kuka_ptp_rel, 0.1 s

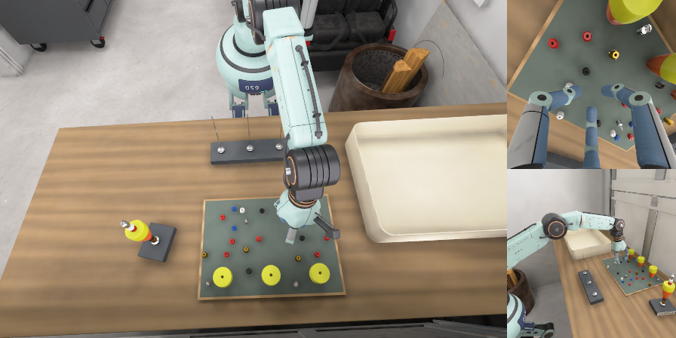R joints -6 50 45 -5 67 88, 681 60 57, 14 -5 -99, 17 -98 7, 35, tips 0 -26 147, 22 13 147, -22 13 147. Torso joints 206. Base. Camera 842 -24 689, -46 -1 -89, 5 100 -4

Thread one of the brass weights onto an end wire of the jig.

PTP_REL {A1 0.09, A2 0.87, A3 -2.65, A4 0.14, A5 -0.43, A6 -2.67}
GRIP(35.4)
